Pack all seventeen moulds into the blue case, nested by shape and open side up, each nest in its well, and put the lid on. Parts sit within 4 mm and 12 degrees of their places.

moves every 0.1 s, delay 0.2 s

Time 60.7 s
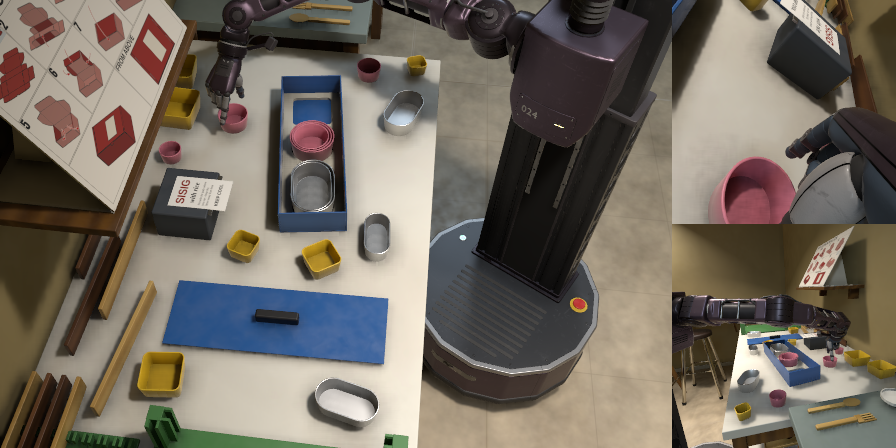C552 R444787551500600500462500407055t513493604i513584605m506536562r492534556l482533550e513725584

hold
R501501499
hold
hold
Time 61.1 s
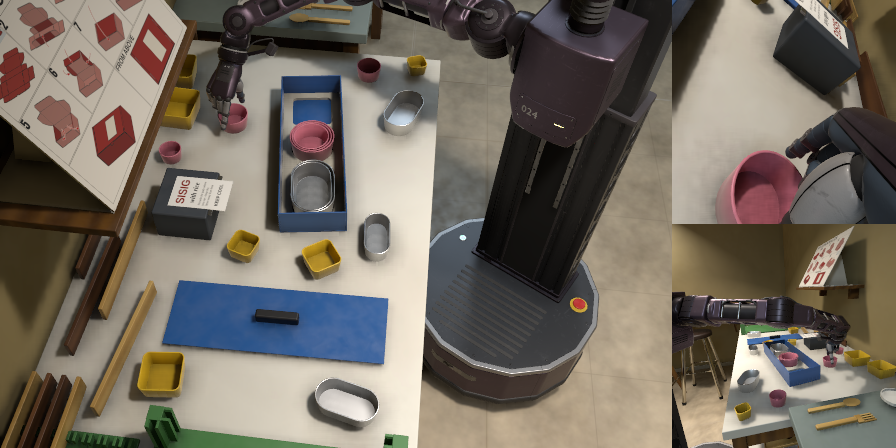C552 R444789551500600500462500407055t513493604i513584605m506536562r492534556l482533550e513726583

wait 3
R502499499
hold
R501499499
hold
hold
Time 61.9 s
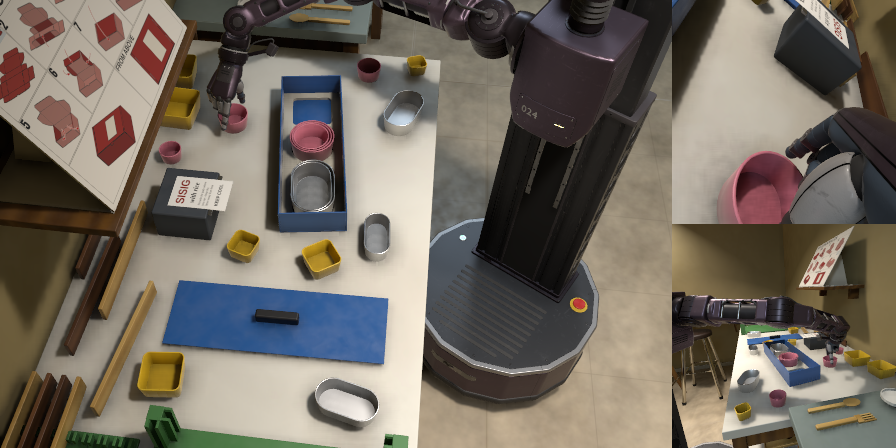C552 R444789551500600500462500407055t513493604i513584605m506536562r492534556l482533550e513726584

Rt500513500i500490500
R501500499
Ri500491499
Rt500499500i500501500
Rt500507501i500493501m500500499r500500498l500500499
R502498499t501516501i501484501m500500497l500500498
